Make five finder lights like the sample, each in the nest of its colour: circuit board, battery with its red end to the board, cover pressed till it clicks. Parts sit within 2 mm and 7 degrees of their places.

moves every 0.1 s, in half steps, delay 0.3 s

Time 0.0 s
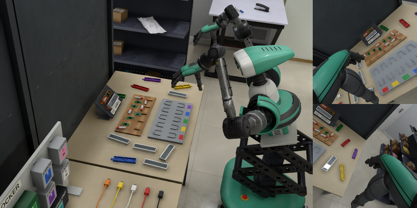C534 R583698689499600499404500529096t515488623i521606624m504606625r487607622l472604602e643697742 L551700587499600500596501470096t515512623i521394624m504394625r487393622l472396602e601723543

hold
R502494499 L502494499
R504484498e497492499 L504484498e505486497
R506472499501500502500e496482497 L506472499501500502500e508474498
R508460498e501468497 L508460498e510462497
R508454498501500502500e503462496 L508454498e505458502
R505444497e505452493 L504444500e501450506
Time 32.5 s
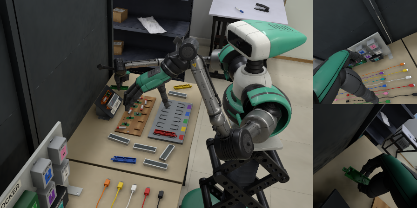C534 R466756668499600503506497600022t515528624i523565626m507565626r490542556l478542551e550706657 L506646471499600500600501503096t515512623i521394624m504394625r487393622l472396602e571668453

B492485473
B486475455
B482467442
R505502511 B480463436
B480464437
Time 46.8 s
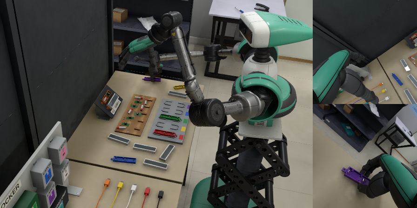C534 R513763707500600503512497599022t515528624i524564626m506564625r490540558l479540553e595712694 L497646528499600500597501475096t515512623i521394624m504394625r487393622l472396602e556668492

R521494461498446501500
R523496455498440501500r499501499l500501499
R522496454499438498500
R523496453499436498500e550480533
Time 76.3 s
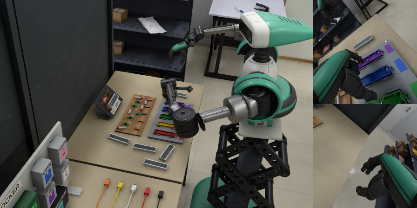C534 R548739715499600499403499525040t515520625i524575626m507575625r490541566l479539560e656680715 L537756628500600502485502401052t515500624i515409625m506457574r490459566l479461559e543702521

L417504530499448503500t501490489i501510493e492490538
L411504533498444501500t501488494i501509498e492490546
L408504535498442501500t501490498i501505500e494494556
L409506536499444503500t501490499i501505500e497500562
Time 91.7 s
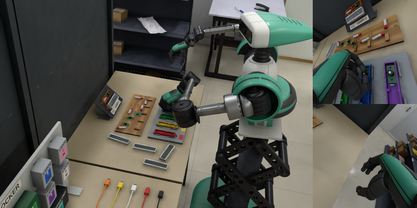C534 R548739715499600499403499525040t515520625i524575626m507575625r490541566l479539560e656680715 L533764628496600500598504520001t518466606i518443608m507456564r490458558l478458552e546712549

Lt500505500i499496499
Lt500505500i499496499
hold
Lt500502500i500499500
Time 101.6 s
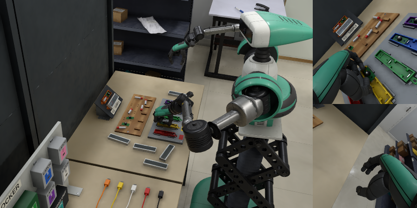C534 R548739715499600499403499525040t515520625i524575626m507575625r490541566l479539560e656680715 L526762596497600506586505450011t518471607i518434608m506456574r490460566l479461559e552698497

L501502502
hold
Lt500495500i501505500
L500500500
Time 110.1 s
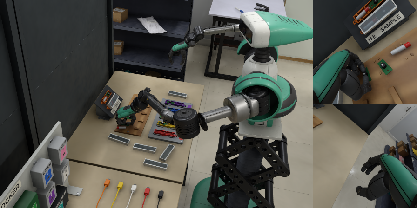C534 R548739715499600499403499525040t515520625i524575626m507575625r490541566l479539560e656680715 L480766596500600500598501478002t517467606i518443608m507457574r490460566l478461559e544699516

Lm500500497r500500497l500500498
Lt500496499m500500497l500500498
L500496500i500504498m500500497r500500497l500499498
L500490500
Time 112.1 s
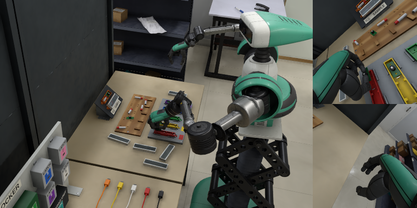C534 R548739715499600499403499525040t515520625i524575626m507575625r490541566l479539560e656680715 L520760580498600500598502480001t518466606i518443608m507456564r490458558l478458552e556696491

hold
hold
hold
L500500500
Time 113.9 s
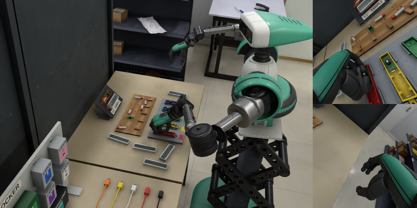C534 R548739715499600499403499525040t515520625i524575626m507575625r490541566l479539560e656680715 L521764580497600500598503481005t518468607i518441608m507456564r490459558l478458552e556698492

Lm500500506l500501502
Lm500500506r500502503l500500502
Lm500500505r500501503l500500502
hold
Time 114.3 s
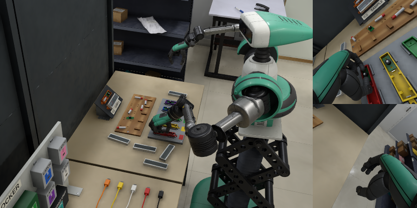C534 R548739715499600499403499525040t515520625i524575626m507575625r490541566l479539560e656680715 L521764580497600500598503481009t518470606i518437608m507456566r490459559l478460553e556698492

Lr500500502
L500498500r500500502l500500502
L500490500
L496482502i500500499r500499501
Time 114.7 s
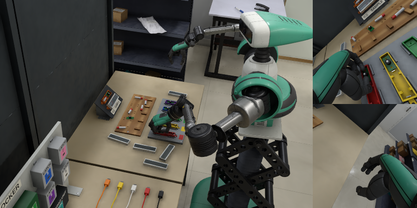C534 R548739715499600499403499525040t515520625i524575626m507575625r490541566l479539560e656680715 L521764580497600500598503481008t518469607i518436608m507456573r490461563l478460556e556698492

L485474510499504498500m499500501r500499501l501501502
L470472521500506496500t500502500i500499500
L453476536502510495500m500500501e476484528
L438484546502514495500i500499500e469486542
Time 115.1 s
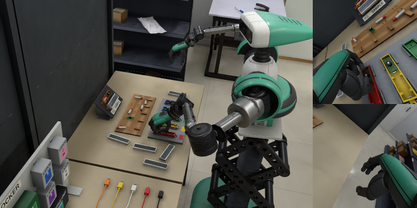C534 R548739715499600500403499525040t515520625i524575626m507575625r490541566l479539560e656680715 L521761580497600500598503481008t518469607i518436608m507456573r490460565l478460558e556697492

L426492554501516493500e467492550
L419496558501516493500e467498559
L417498561501516493500e466500566
L418500561501518493500e469500569
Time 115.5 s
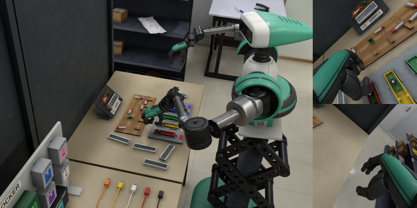C534 R548739715499600500403499525040t515520625i524575626m507575625r490541566l479539560e656680715 L511757588502600500596499473010t518471607i518435608m506456574r490460566l479461559e552695497

L425504555502516495500e474502569
L435504548501514497500
L447510537501510497500
R502500499 L461514528501508497500
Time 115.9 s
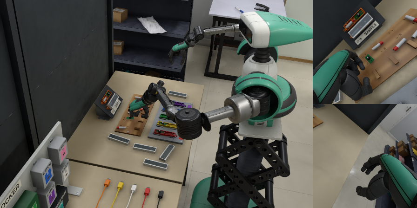C534 R548739715499600500403499525040t515520625i524575626m507575625r490541566l479539560e656680715 L495757601508600499592492461010t518471607i518435608m507456574r490460566l479461559e545695510

L477518516
L490516507500502500500
L498512501
hold
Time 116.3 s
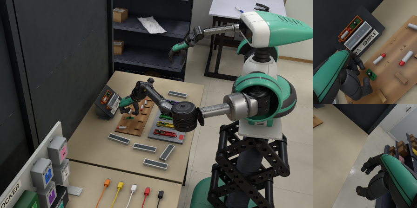C534 R548739715499600500403499525040t515520625i524575626m507575625r490541566l479539560e656680715 L485759608511599499589490455010t518471607i518435608m507456575r490460566l479461559e542696522

L502500499
hold
hold
L500498500498496501500
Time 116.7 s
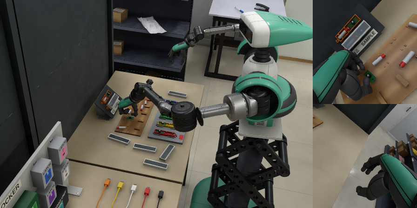C534 R548739715499600499403499525040t515520625i524575626m507575625r490541566l479539560e656680715 L484761609511599499588490454010t518471607i518435608m507456574r490460566l479461559e541697524

L500498500498488501500
L502498499499480503500
L502498499496472502500
L503498501496464502500
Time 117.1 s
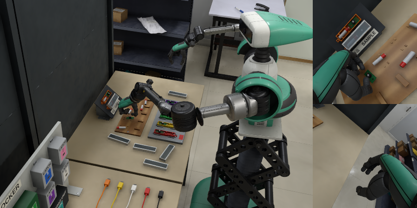C534 R548739715499600500403499525040t515520625i524575626m507575625r490541566l479539560e656680715 L484761609510599499589490456010t518471607i518435608m507456574r490460566l479461559e541697524

L503496501495456503500
L504498498495454503500e494494532
L502498499495454503500
L500498500495462503500
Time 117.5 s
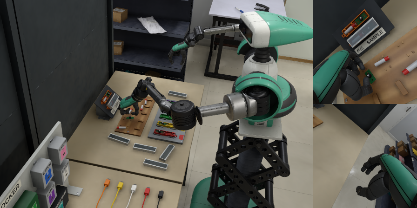C534 R548739715499600500403499525040t515520625i524575626m507575625r490541566l479539560e656680715 L484761608509600499597491477010t518471607i518435608m507456574r490460566l479461559e541697526

L502498499496470500500
L502500499496480500500
L502502499497486499500
hold
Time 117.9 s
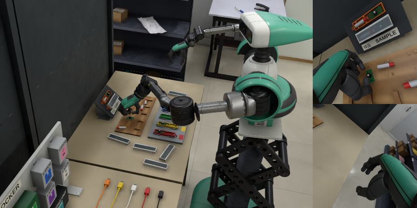C534 R548739715499600499403499525040t515520625i524575626m507575625r490541566l479539560e656680715 L485761608508600498599492507010t518471607i518435608m507456574r490460566l479461559e540696532

L500500500500498500500
hold
hold
L500506500
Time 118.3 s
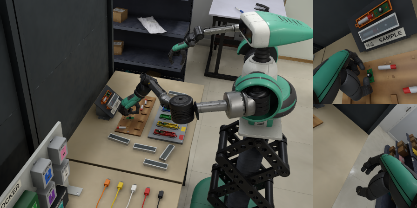C534 R548739715499600499403499525040t515520625i524575626m507575625r490541566l479539560e656680715 L485761608509600498598492515010t518471607i518435608m507456574r490460566l479461559e540697535

L500512500
L502518499
L503520501
L502518499
L502514499
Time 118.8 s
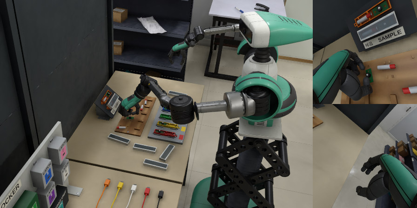C534 R548739715499600499403499525040t515520625i524575626m507575625r490541566l479539560e656680715 L485762608509600498598492515010t518471607i518435608m507456574r490460566l479461559e540697536

hold
L500502500
hold
Lt500495500i501505500
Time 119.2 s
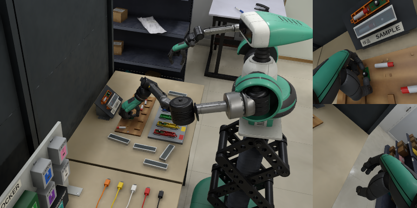C534 R548739715499600499403499525040t515520625i524575626m507575625r490541566l479539560e656680715 L485766608509600498599492515010t518471607i518435608m507456575r490460566l479461559e541699536

hold
Li500505500
Lt500498500i500505500
Li500505500
Lt500498500i500503500
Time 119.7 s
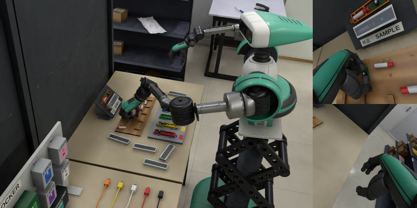C534 R548739715499600499403499525040t515520625i524575626m507575625r490541566l479539560e656680715 L485766608509600498599492515004t518467607i518440608m507456574r490460566l479461559e541699536

Lt500500499i500501499m500500499
Lt500498498i500503498m500500497r500500497l500500498
Li501503498
Lt501496498i501504498m500500497l501500497
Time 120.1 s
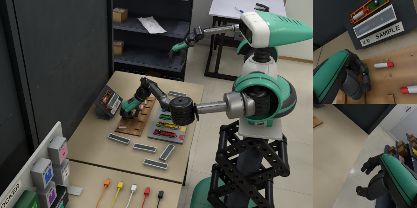C534 R548739715499600499403499525040t515520625i524575626m507575625r490541566l479539560e656680715 L485766608509600498599492515002t518466607i518442608m507456574r490460566l479461559e541699536

Lm500500497r500500497
Lm500500497l501499498
Lt500497499m500500497r500500497l500500498
L500496500i500504498m500500497r500500497l500500498
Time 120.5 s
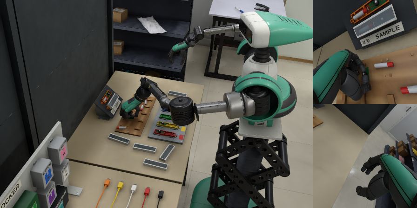C534 R548739715499600499403499525040t515520625i524575626m507575625r490541566l479539560e656680715 L485766608509600498599492515001t518466606i519443608m507456570r491460563l479461556e541699536

L500490500
L507484501m500500497r499499498l500499498
L523482502501502502500
L544482503502504504500e498488479
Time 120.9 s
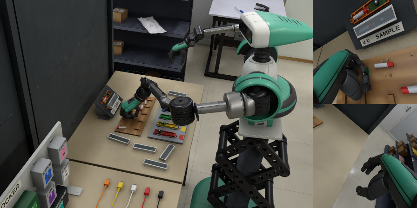C534 R548739715499600499403499525040t515520625i524575626m507575625r490541566l479539560e656680715 L485766608509600498598492515001t518466606i518443608m507456567r491460559l479461554e541699536

L563484505501504506500e499488476
L577488507501506506500m500499500r500498499l500499499e500492478
L590490507499506507500e501498479
L596490508499506507500e501500484
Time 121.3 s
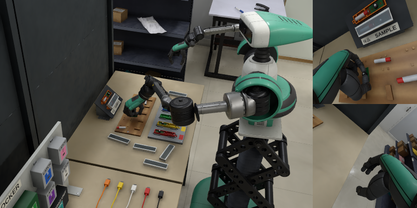C534 R548739715499600499403499525040t515520625i524575626m507575625r490541566l479539560e656680715 L491762609507600498599494514001t518466606i518443608m507456565r490459558l479460553e541698533

L598490509499506507500e501502493
L593492508501506506500e501504497
L586494507501506506500e501504502
L572498505500506504500
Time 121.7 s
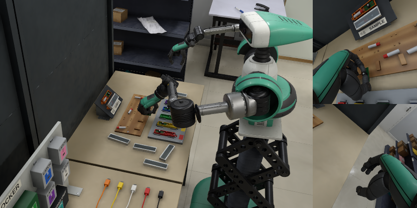C534 R548739715499600499403499525040t515520625i524575626m507575625r490541566l479539560e656680715 L509760610500600498600500509001t518466606i518443608m507455565r490458557l478459552e541697529

L558502505500504504500
L539506503499502503500
L521510503
L510510502
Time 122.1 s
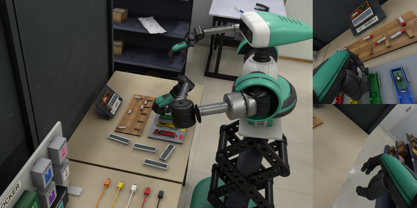C534 R548739715499600499403499525040t515520625i524575626m507575625r490541566l479539560e656680715 L526759611495600499600505505001t518466606i518443608m507455565r490458557l478459552e541698530

hold
hold
hold
L498502501500504500500
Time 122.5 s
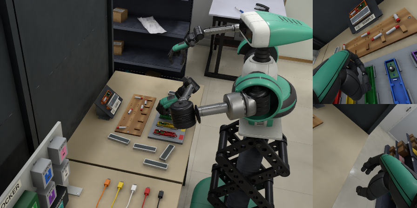C534 R548739715499600499403499525040t515520625i524575626m507575625r490541566l479539560e656680715 L529761612495600499600506505001t518466606i518443608m507455565r490458557l478459552e541700531

L498506501499504503500
L497510499
L500512500
L500510500
L502506499t501498499
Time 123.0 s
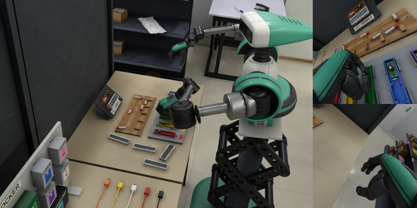C534 R548739715499600499403499525040t515520625i524575626m507575625r490541566l479539560e656680715 L529762612494600498600506503001t518466606i518443608m507455565r490458557l478459552e541700531

Lt500499500i500501500
L500500500t500501500i500499500
Lt500502500
Lt500502500i500498500
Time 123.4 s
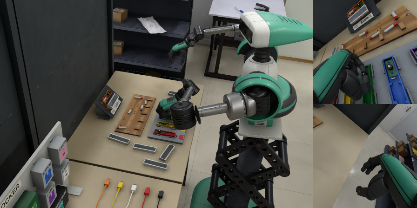C534 R548739715499600499403499525040t515520625i524575626m507575625r490541566l479539560e656680715 L529764612494600498600507503001t518466606i518443608m507455565r490458557l478459552e541701531

Lt500503500i500497500
Lt500504500i500496499
Lt500504500
Lt500502500
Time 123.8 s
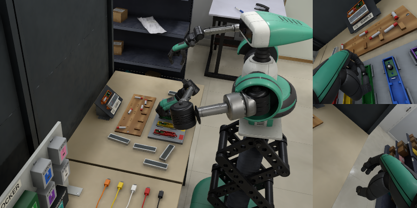C534 R548739715499600499403499525040t515520625i524575626m507575625r490541566l479539560e656680715 L529764612494600498600507503005t518468606i518441608m507455565r490458557l478459552e541701531

hold
hold
L500490500
L498482501500502500500
L485476510501504497500t500498501i499499501m500501503r500500502l500501502
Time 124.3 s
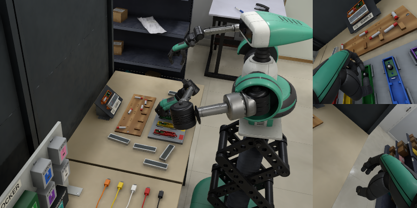C534 R548739715499600499403499525040t515520625i524575626m507575625r490541566l479539560e656680715 L529764612494600498600507503010t518471606i518438607m507455565r490458557l478459552e541701531

L470478520501506497500m500501505l501503503e495480507
L448482530501506497500m500501507r500502506l501502505e494480514
L435488539501508497500m500500506e495486521
L424494544502512495500r500500503e497492526
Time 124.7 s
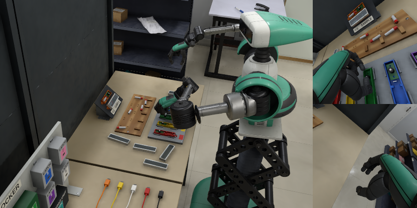C534 R548739715499600500403499525040t515520625i524575626m507575625r490541566l479539560e656680715 L526760614495600499600505501008t518470607i518437608m507456567r490458559l478460553e541698531

L420498546502512495500r500500502l500500502e499494530
L424502544503512496500m499500501r500500502
L433504540501510497500r500501503l500500502
L446510531502508499500
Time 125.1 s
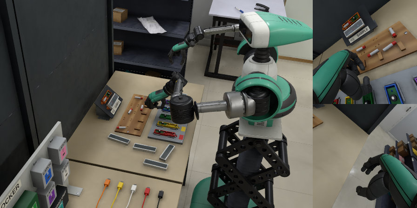C534 R548739715499600500403499525040t515520625i524575626m507575625r490541566l479539560e656680715 L514759621498600499600502494008t518470607i518437608m507456573r490459563l479461557e540697535

L458512523502506499500m500500501
L476516514
L490516507
L498512501
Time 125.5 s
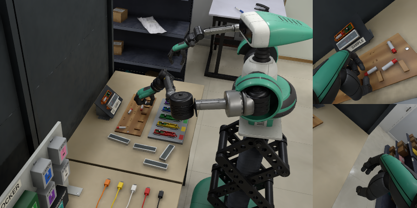C534 R548739715499600499403499525040t515520625i524575626m507575625r490541566l479539560e656680715 L500760629500600500599500488008t518469607i518437608m506457574r490460566l479461559e541697543

hold
hold
L501504497
L501508497
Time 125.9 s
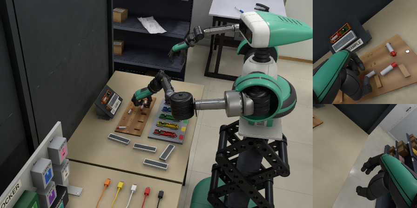C534 R548739715499600499403499525040t515520625i524575626m507575625r490541566l479539560e656680715 L499762630500600500599500487008t518469607i518436608m506457574r490460566l479461559e541699544

L499512498
L500512500
L500512500
L500510500
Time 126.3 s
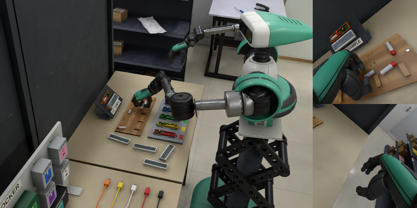C534 R548739715499600499403499525040t515520625i524575626m507575625r490541566l479539560e656680715 L499764630500600500599500487008t518469607i518436608m506457574r490460566l479461559e541699544

hold
hold
hold
Lt500495500i501505500
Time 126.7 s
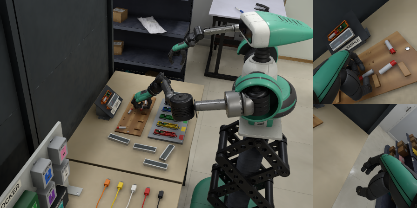C534 R548739715499600499403499525040t515520625i524575626m507575625r490541566l479539560e656680715 L499766630500600500599500487008t518469607i518436608m506457574r490460566l479461559e541700544

hold
Li501505500
Li500505500
Li500505500
Lt499499500i500505500
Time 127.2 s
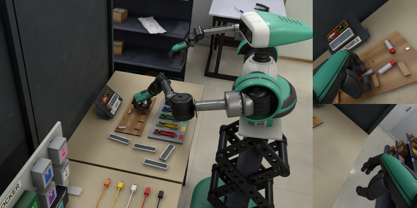C534 R548739715499600499403499525040t515520625i524575626m507575625r490541566l479539560e656680715 L499766630500600500599500487001t518465607i519441608m506457574r490460566l479461559e541700544

Lt500501499i501501499
Lt500498497i501503497m500500498r500500498l500499499
Li501503497m500500497r500500497l501500497
Lt500496498i500504498m500500497
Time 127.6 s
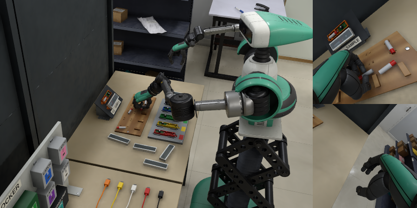C534 R548739715499600499403499525040t515520625i524575626m507575625r490541566l479539560e656680715 L499766630500600500599500487000t518465607i518444609m506457574r490460566l479461559e541700544

Lm500500497r500500497l501499497
Lm500500497r500500497l501500498
Lm500500497r500500497l500500498
L500494500m500500497r500500497l500500498
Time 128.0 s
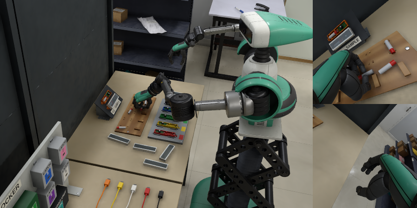C534 R548739715499600499403499525040t515520625i524575626m507575625r490541566l479539560e656680715 L499766630500600500599500487000t518465606i519444608m506457571r490460563l479461557e541700544

L500482500e496486497
L505470493501506502500m500500497r500499498l500499498e493478486
L512462483501516502500
L520464468500528500500
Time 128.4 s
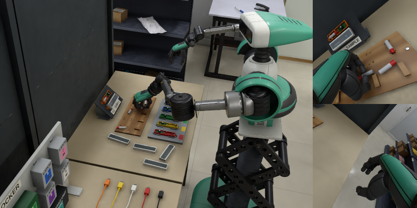C534 R548739715499600499403499525040t515520625i524575626m507575625r490541566l479539560e656680715 L499765630500600500599500487000t517465606i519444608m506456567r490460560l479460554e541699544

L530474452499542498500m500499499r499499499l500499499
L538488441499550498500
L542496437500556500500
L543498434500560500500e521482398
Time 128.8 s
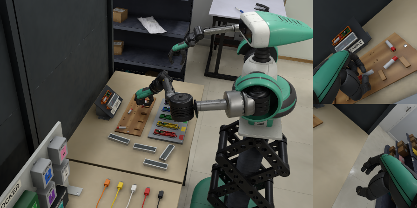C534 R548739715499600499403499525040t515520625i524575626m507575625r490541566l479539560e656680715 L502758626499600501596501474000t517465606i519444608m506456565r490459558l479460552e540696537

L545500433500560500500e525478403
L543498434499560498500
L545502433499560498500
L543498434500560500500
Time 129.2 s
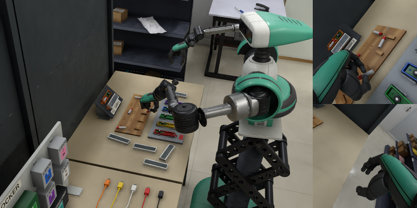C534 R548739715499600499403499525040t515520625i524575626m507575625r490541566l479539560e656680715 L510757613499600500578501438000t517465606i519444608m506456565r490458558l478459552e542693517

L543500434499560498500
L543500434499560498500
L543500434499560498500
L540502438499556498500
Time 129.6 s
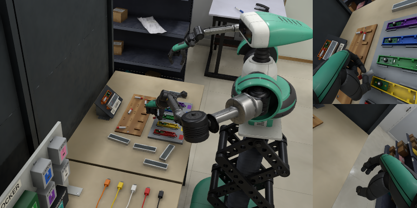C534 R548739715499600499403499525040t515520625i524575626m507575625r490541566l479539560e656680715 L519758599498600500546501411000t517465606i519444608m506456565r490458558l478459552e549689499

L537502444501552497500
L530506452501544497500
L524510459499536498500
L517512471499526498500
